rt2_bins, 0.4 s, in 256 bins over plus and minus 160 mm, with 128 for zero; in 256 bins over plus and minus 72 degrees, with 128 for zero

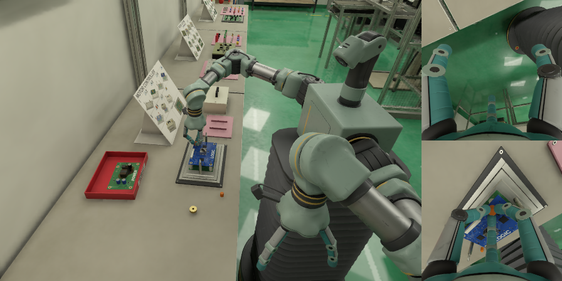R 499 -259 80, 0 -1 -100, -100 -2 0, 8, tips 0 -11 146, 12 7 146, -11 6 146. L 299 397 311, 0 0 -100, 0 -100 0, 142, tips 0 82 147, 71 -41 147, -71 -41 147. Base. Camera 492 703 823, -5 -79 -61, -100 5 1

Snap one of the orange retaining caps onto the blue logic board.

0 128 128 124 128 128 128 255 128 128 128 127 129 128 128 129 129 128 128 128 128 128 128 0 128 128 128 128 128 128 128 128 128 128 128 128
